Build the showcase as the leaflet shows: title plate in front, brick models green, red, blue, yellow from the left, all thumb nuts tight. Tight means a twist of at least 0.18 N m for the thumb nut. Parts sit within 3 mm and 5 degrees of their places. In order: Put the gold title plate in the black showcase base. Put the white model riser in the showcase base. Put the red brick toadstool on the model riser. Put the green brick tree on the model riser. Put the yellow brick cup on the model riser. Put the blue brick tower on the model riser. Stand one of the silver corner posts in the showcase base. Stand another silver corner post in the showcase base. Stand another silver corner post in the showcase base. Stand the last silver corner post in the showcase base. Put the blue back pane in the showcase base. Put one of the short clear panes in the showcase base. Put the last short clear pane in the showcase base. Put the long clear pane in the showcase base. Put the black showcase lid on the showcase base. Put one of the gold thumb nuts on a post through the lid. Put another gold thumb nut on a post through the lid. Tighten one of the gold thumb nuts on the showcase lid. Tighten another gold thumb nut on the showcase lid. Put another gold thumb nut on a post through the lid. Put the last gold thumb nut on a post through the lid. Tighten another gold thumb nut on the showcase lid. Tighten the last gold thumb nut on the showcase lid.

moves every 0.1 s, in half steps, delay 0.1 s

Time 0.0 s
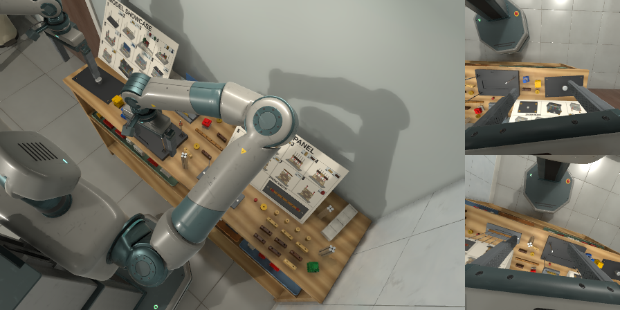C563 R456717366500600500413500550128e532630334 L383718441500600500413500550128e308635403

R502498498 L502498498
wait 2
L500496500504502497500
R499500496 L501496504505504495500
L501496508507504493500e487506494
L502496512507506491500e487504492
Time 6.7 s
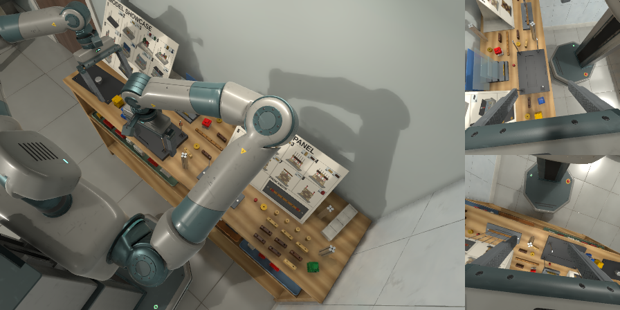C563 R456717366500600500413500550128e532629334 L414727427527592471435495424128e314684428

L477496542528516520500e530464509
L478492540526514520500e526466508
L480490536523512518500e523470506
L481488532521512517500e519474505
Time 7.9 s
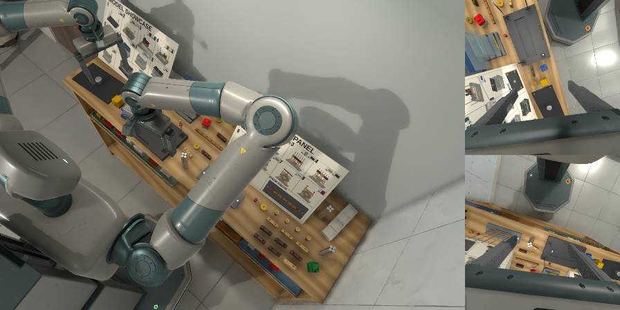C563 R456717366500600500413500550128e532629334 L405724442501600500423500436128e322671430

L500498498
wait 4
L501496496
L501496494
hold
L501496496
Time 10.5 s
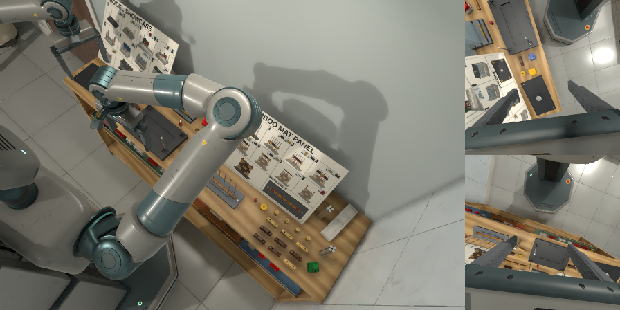C563 R437717370500600500413500550128e513629337 L386724446500600500423500436128e304671434

hold
hold
hold
hold
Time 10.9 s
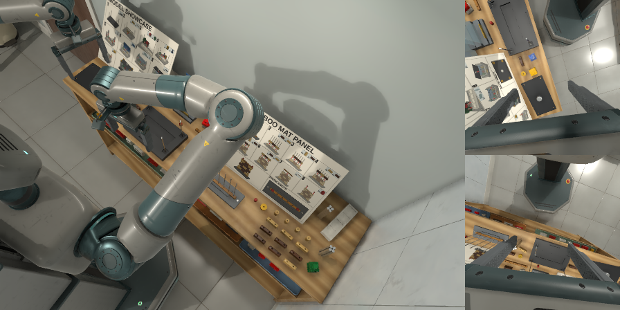C563 R438717370500600500414500550128e513629337 L387724446500600500423500436128e304671435

R536504486502502500460 L530512495500498500460
R575510475504504497460 L563526491500496500460
R615518462506506497460e587528416 L600542489500496500460
R635522457508508497460e596534397 L620548488502494500460
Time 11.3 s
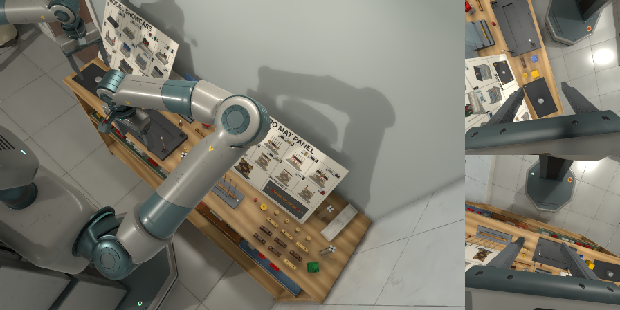C563 R445718368501600501414500551088e518631334 L393727446500600500424500435086e308671436

R642522452509508494500e600542382 L624554487500492500460
R642520452509508494500e595554375 L626554487502492500460
R642520452507508493500e588562370 L624556489502492498469
R644522454507508493500e578570363 L626556489502494498500
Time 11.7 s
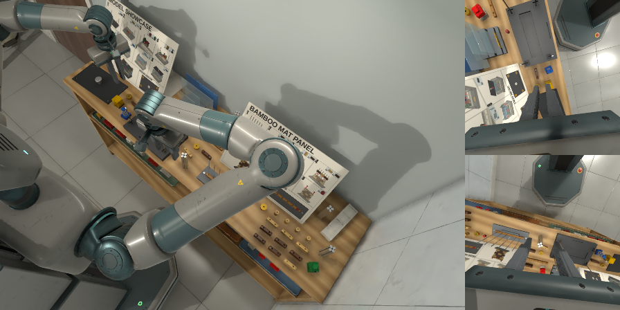C563 R469722360503600506417499555054e535638314 L414736444499600500427499432015e327673442

R646522453507508493500e569574357 L628556489502492498500
R646522453507508493500e559582356 L628556489500492498500
R644522454507508493500e547584356 L626556489502492498500
R644522454507508491500e534586363 L626556489502494498500
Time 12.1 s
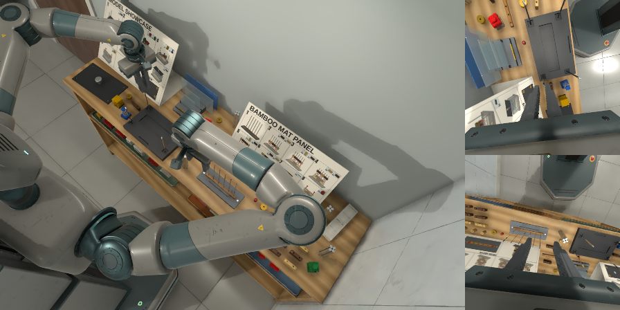C563 R495726353506599510419499559054e548651288 L436746443499600499430499429015e349676444

R644520454507508491500e522586365 L624556489502494498500
R644520454507508491500e512586368 L622556490502492498500
R644520454507508491500e502584380 L610554492
R644520454507508491500e494580392 L594550492502494498500
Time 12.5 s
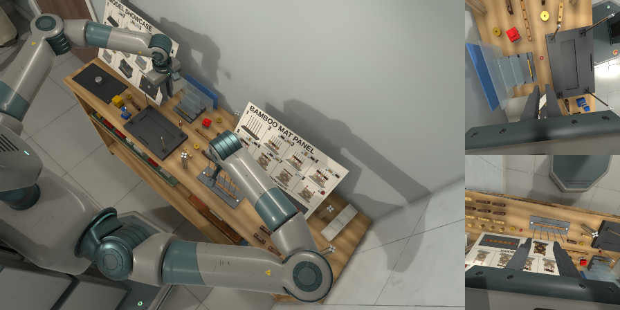C563 R520731345510598514422499563054e553666263 L458756441499600499433499426015e371682442

R644520454507508491500 L566542497
R637518457507508491500 L540534497
R596512470 L518522501
R550504484
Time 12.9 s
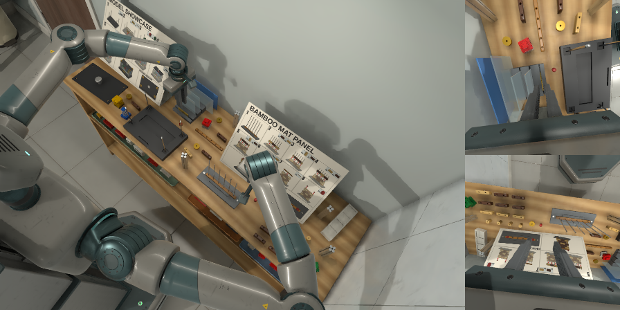C563 R544735337514597518425499566054e551680245 L470764440500600500435499424015e385687439

R513498496501502496500
hold
hold
hold
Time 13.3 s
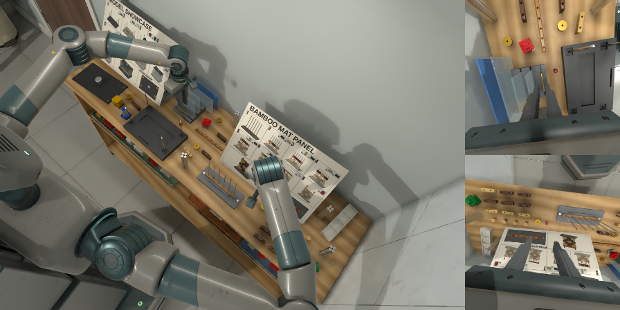C563 R548735336516597518426500567054e550683241 L471765440500600500435500424015e385688438

hold
R496496501
R496494501 L494496501
hold
L496498501500498500500
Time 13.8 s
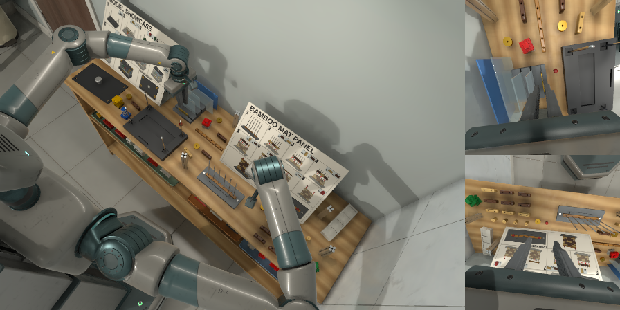C563 R548735336516597518426500567054e550683241 L470765440500600500435500424015e385688438

hold
hold
hold
L496522499
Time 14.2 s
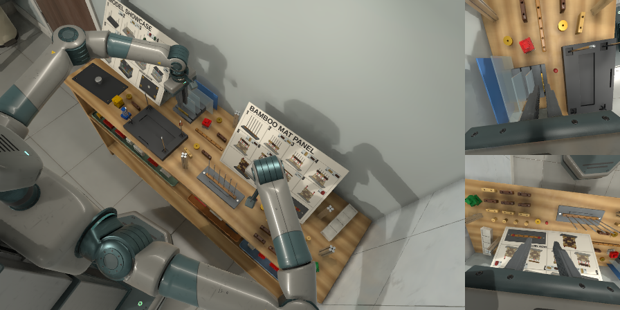C563 R548735336516597518426500567054e550683241 L470765441500600500435500424015e385688438

L493548497
L493566497
L496564499
L498550498
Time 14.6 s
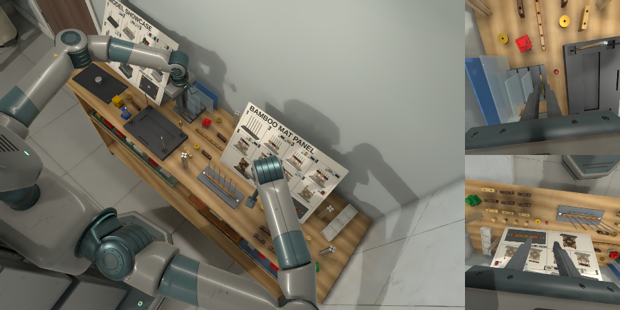C563 R548735336516597518426500567054e551683241 L470773440500600500435500424015e385692439

L498536498
L498520498
hold
hold
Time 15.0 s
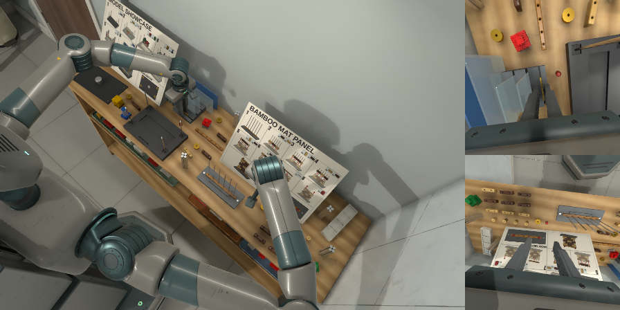C563 R548735336516597518426500567054e551683241 L470779440500600500435500424015e386696438

hold
L498498498500500500485
hold
hold
hold
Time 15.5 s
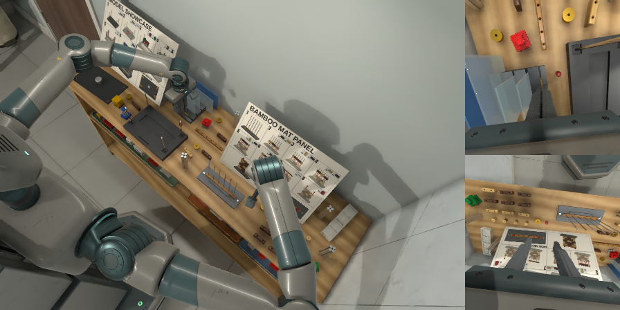C563 R548735336516597518426500567054e550683241 L470779440500600500435500424002e386697438

L496492499
L498478498
L498464498
L498454498
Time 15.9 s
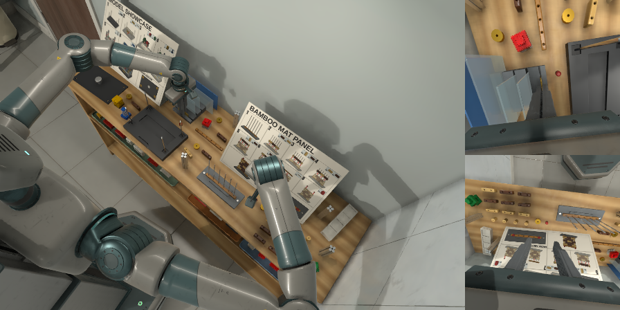C563 R548735336516597518426500567054e551683241 L470778440500600500435500424002e386696438

L496460501
L496476501
hold
hold
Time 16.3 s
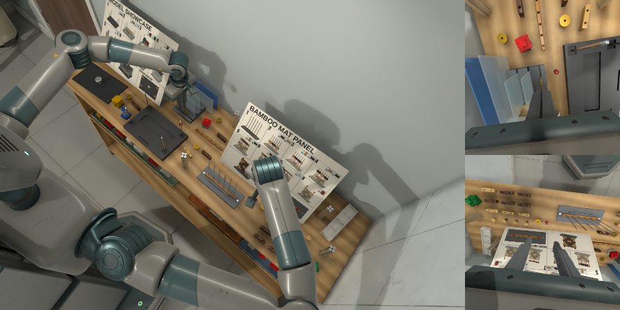C563 R548735336516597518426500567054e550683241 L470772440500600500435500424002e385693439

hold
hold
R529502489502502498500 L476492478
R562508482504504497500 L452488455
R598514469503506495500 L426486431
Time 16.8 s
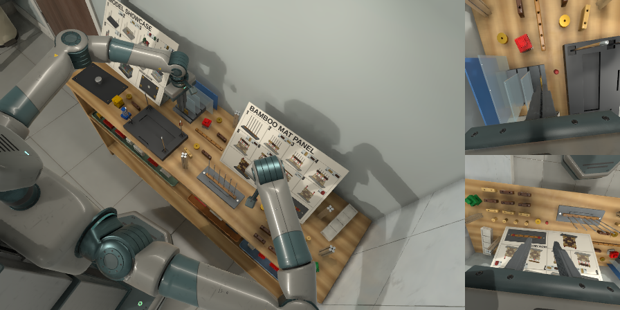C563 R549735336517597518426500567054e550683241 L469772440500600500435500424002e385692439

R618516464505506495500 L413488415e436480519
R630518462505506493500e486530464 L403492407
R633518461507508493500 L399494403
R635518461507508491500 L399492403
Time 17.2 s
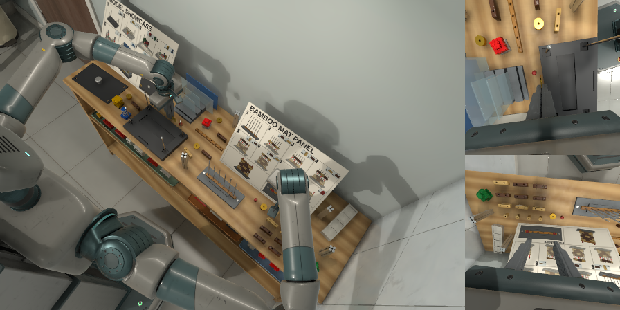C563 R568738331519596521428499569054e548690234 L456770427501600501435501424002e373689442

R635518459507508491500 L399496405
R635518461507508491500 L409498414
R635518461507508491500 L421502426
R635518461505508491500 L442508445498502502500
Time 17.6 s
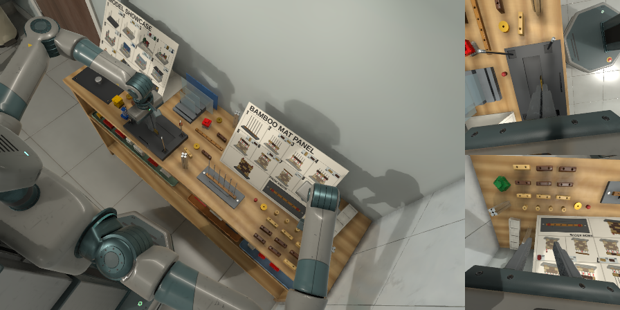C563 R592742325523594523431499572054e546692230 L439769410501600501435501424002e363687444

R633518461505508491500 L459512462
R622518465505508491500 L478510479
R605520470505506491500
R576520479
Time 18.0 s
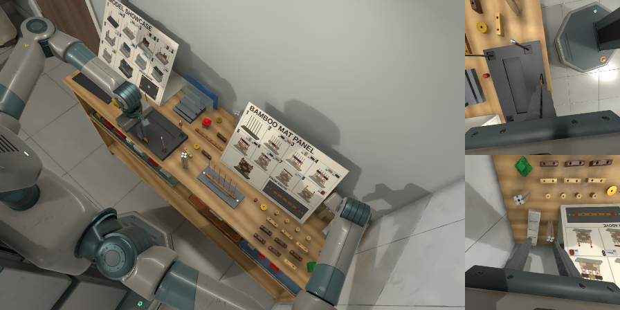C563 R615746318527593525434499575054e547692232 L432771403500600500434500424002e360688445

R548520486503504493500
R523514494501502496500
hold
hold
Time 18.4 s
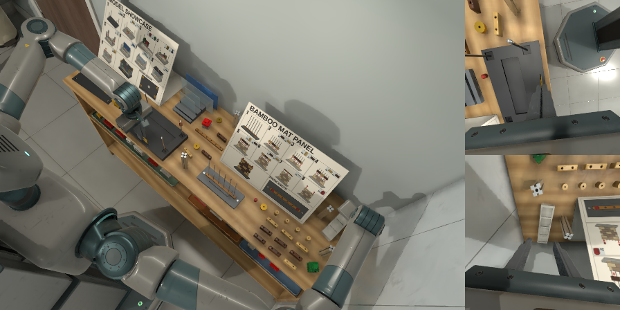C563 R626750315531592526436500577054e548691234 L431771403500600500435500424002e360688445

hold
hold
hold
L498500500
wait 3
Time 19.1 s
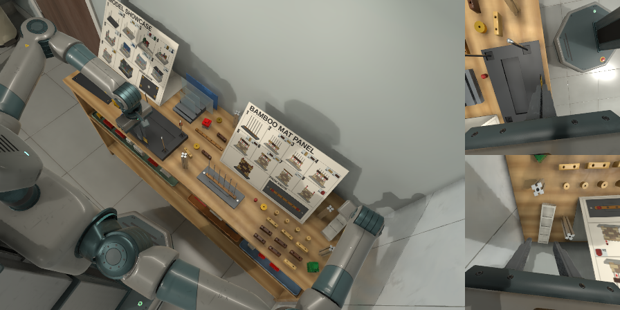C563 R626750315531591526436500577054e548691234 L431771403500600500435500424002e360688445

R496524501 L498504498
R494552503 L500510498500498500500
R492574503500498500500 L500512498
R493578505 L500512498
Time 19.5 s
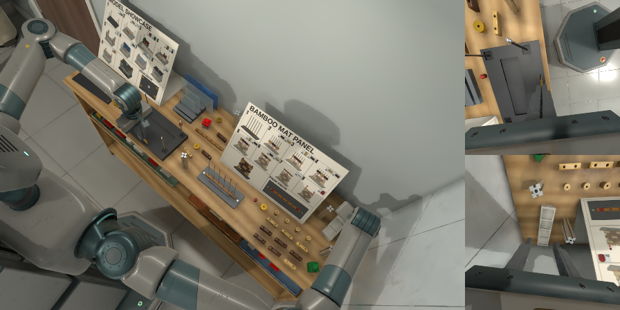C563 R626756316531592526436500577054e548692234 L432773403500600500435500424002e360689445

R492578503 L498514498
R492578503502498500500 L498516498500500498500
R492574501
R494570501 L498506498
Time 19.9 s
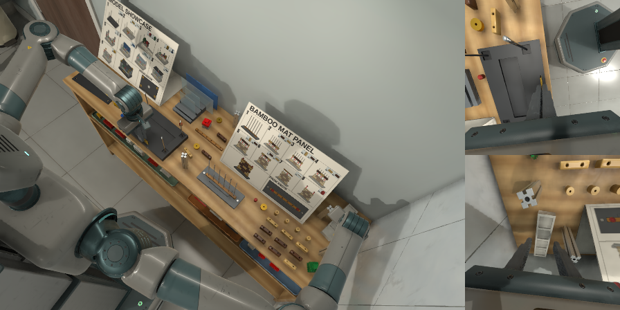C563 R625770317531591527435500576054e549693235 L432775403500600500435500424002e360691445

R496556501
R498542498
R496524499
hold
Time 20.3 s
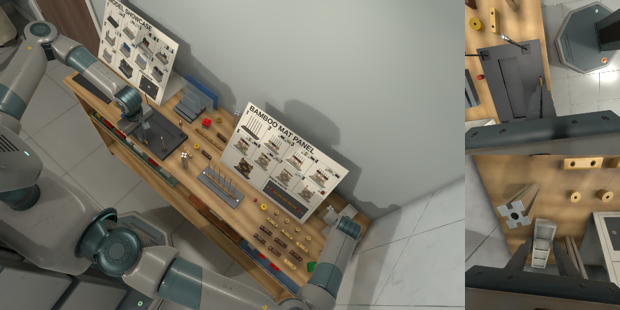C563 R625780317530591527435500576054e549694237 L432776403500600500435500424002e360692445

hold
hold
R498496500500498500487
hold
hold
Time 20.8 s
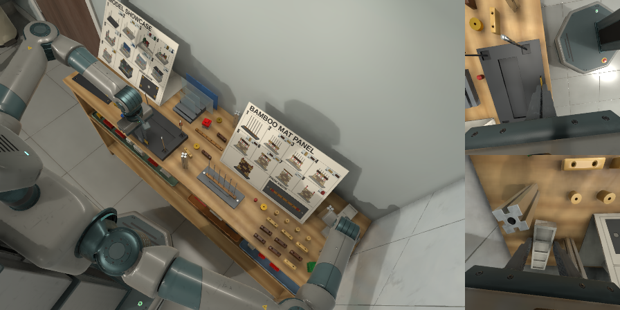C563 R625781317530591527435499576052e550695237 L432776403500600500435500424002e360692445

hold
hold
R498496498500500498495
hold
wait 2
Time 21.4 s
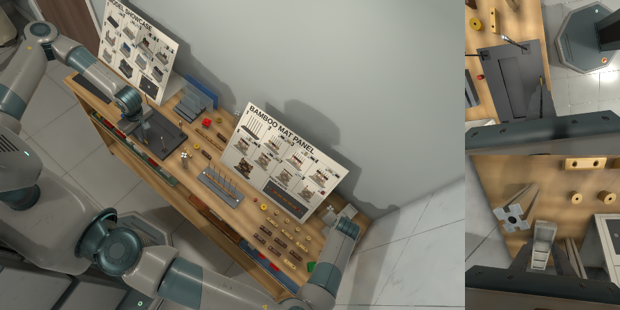C563 R625781317531591527434500575045e550695237 L432776403500600500435500424002e360692445

R498458500 L498500498500500500514
R498416500 L498500498500500500512
R496374501
R496354499
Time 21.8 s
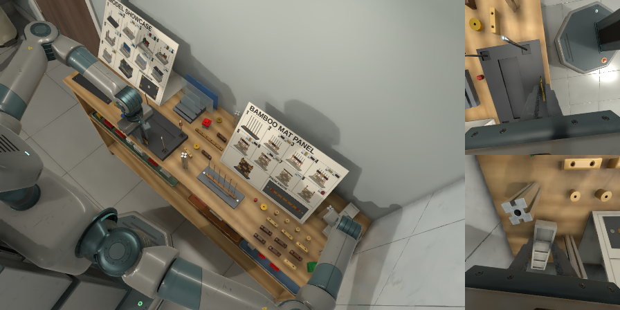C563 R625776317531591527434500575045e549694236 L432776402500600500435500424015e360692445

R498344498
R498342498 L498492500
R498340498 L498460500
R496340501 L498422500
